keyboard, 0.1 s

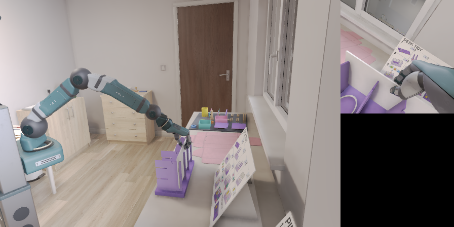R 45 484 1086, 13 97 18, 96 -8 -26, 0, tips 15 38 124, 21 52 125, 4 52 125. Base. Camera 669, -1 28 96, 100 5 0

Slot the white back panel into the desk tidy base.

> a1 f8
